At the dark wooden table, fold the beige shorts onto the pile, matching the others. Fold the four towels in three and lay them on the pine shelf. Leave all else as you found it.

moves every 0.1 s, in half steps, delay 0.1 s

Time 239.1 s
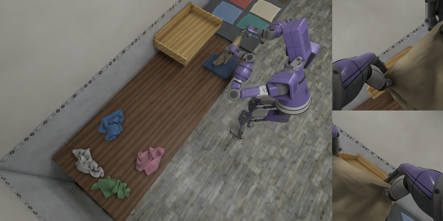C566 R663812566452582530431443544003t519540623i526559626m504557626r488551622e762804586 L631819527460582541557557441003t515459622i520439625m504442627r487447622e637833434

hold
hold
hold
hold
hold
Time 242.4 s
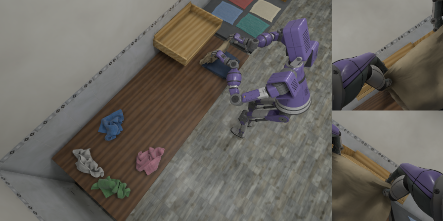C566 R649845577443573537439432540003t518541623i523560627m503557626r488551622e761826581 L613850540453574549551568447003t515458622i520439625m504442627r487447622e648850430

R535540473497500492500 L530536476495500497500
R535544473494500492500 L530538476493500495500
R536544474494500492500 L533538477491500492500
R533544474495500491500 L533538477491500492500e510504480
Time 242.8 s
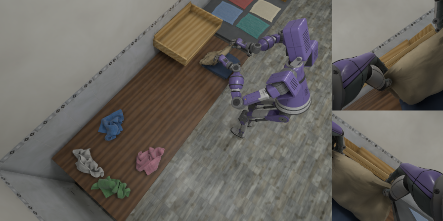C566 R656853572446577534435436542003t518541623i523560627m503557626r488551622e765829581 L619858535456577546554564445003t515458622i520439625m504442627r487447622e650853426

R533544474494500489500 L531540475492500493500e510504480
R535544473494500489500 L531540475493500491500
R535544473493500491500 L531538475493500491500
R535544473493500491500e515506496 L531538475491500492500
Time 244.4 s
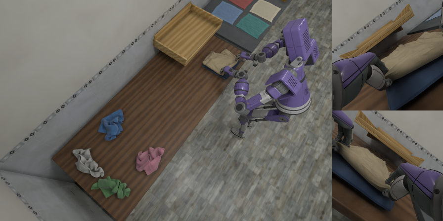C566 R678881555468593520422462550003t517540623i523560626m503556625r488551622e774836577 L640882520474593527565537434003t516459623i520439624m504442627r487447622e658857416

hold
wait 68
R503500498 L505500496501500502500e496496495
R506500495501500502500 L509500493
R508500494 L513498490501500502500
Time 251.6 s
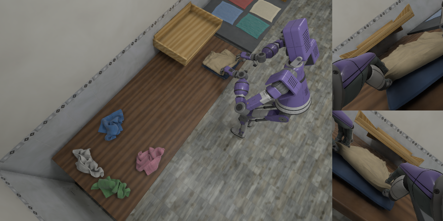C566 R678881555468593520422462550003t517540623i523560626m503556625r488551622e774836577 L640882520474593527565538434003t516459623i520439624m504442627r487447622e657856415

R508500494501500502500e501498502 L513500490501500502500
R508500497502500503500 L511500491502500503500
R505500496 L511500491
R505500496 L508500494
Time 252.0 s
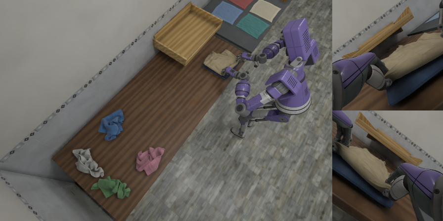C566 R679881554466592522423460550003t517540623i523560626m503556625r488551622e775836577 L642881518472592528564540434003t516459623i520439624m504442627r487447622e658857413

hold
hold
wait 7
Rt501523489i497482492m501493496r499502500 Lt503479490i500513495m500511494r500499500
R500498500t499507497i498493497m501501499r499508501 Lt501494497i501504499m500502497r500493500
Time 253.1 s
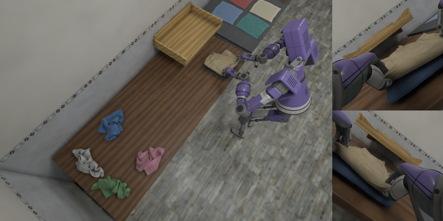C566 R680881554466591522423460550003t517540623i523560626m503556625r488551622e775836576 L643881517472592529564540434003t516459623i520439624m504442627r487447622e659857413

Rt498491501i499505499m500510500r500515500 Lt500511501i501495500m500492498r500486500
Rt498485501i500508499m500512500r501512500 Lt499516502i501492501m501490499r500490499
Rt498484501i500509499m500511500r501508499 Lt499516502i500492501m500490500r500491500
R500500500501500502500m500505501r500506500 Lt499511501m500495500
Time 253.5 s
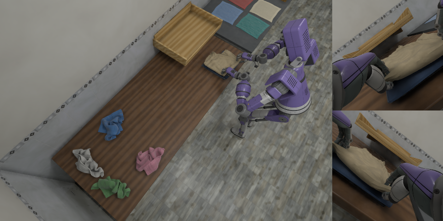C566 R680881554466592522423460550025t515527624i521567625m504568625r488565622e775836576 L643881517472592529564540434025t515473624i521432625m504433625r487434621e659857413

Rt500497500i500502500 Lt500503500i500499500m500499500
Rt500501500m500499500 Lt500499500i500501500
hold
L500498500
R500498500
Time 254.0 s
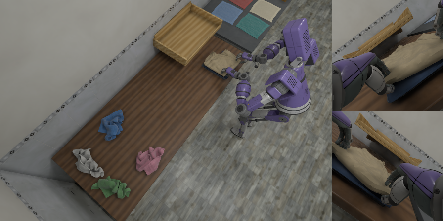C566 R680881554466591522423459549029t515525624i521569625m504569625r488569622e776836576 L643881517472592529564540434029t515475625i521432626m504431625r487431622e659857413

hold
hold
L500498500
R505498496498500497500 L505498496
R511496491496500495500 L511496491498500497500
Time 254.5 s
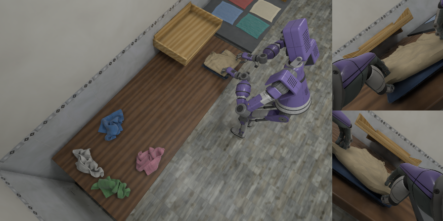C566 R680881554466591522423459549029t515525624i521569625m504569625r488569622e776836576 L643881517472592529564540434028t515475625i521432626m504431625r487431622e659857413

R514496489495500494500 L514496489494500492500
R516498488495500491500 L514496489492500493500
R514496489497500492500 L516498488493500495500
R514496489495500494500 L516498488492500493500
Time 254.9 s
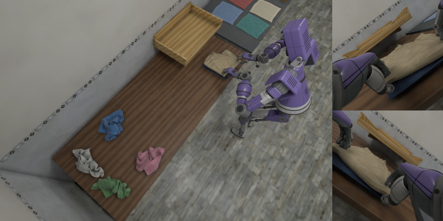C566 R683880551471594519421465551029t515525624i521569625m504569625r488569622e776835577 L647880514476594525565535433028t515475625i521431626m504431625r487431622e659857412

R508488494493500491500 L509488493491500492500
R498478501492500486500 L503476500491500489500
R492470506490500485500 L498470504487500487500
R489466509490500485500e474470515 L495468504486500486500
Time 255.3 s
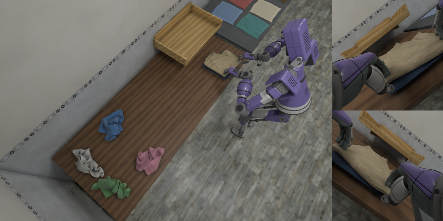C566 R685878550477596515419473552029t515525624i521569625m504569625r488569622e775833578 L649878513481596520567527431028t515475625i521432626m504431625r487431622e657856414

R494466531492498486500 L474466493489502489500
R500466564494492487500 L440464476489506493500e458452479
R501464586494488489500 L420462466491508492500e456438461
R500462594494488489500 L415462463491508492500
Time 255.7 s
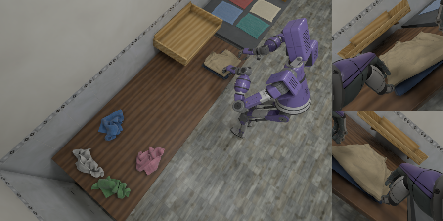C566 R684870557488599508415485551029t515525624i521569625m504569625r488569622e775824582 L642870510490599511567515428028t515475625i521432626m504431625r487431622e650850417

R501462591494490489500 L415464463491508492500
R501462591495490491500 L415464463492508493500
R502464590495490491500 L417464463492508493500
R502464590494488489500 L417464463491508492500
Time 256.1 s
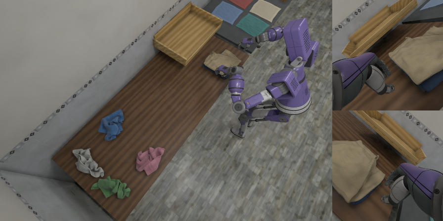C566 R684861580496600503410495543029t515525624i521569625m504569625r488569622e783812584 L621861501497600504563505422028t515475625i521432626m504431625r487431622e642835408

R502472567495490494500 L438472473493506495500
R499488528 L474488490
R501500504 L496498498500500500500
hold
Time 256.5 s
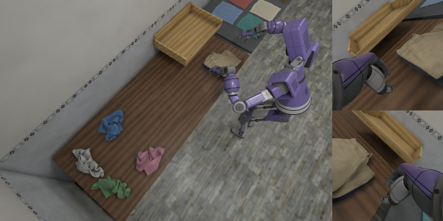C566 R685856591499600500408500539029t515525624i521569625m504569625r488569622e783810584 L611856496500600500560500420028t515475625i521432626m504431625r487431622e641831407

hold
hold
hold
R500502500 L501502502
hold
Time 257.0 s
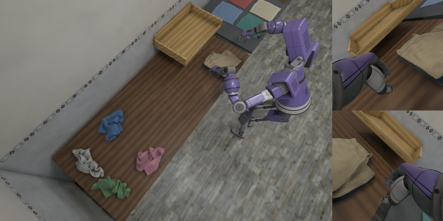C566 R685856591499600500408499539029t515525624i521569625m504569625r488569622e783810584 L611857496500600500560500420028t515475625i521432626m504431625r487431622e641831407

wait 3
B500501500
B500503500
R500500500 B500504500
B501505500
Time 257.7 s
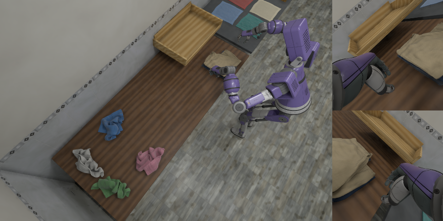C566 R685857591499600500408499539029t515525624i521569625m504569625r488569622e783810584 L611857496500600500560500420028t515475625i521432626m504431625r487431622e640831406

B501507500
L500500500 B501509500
B500510500
B500511500
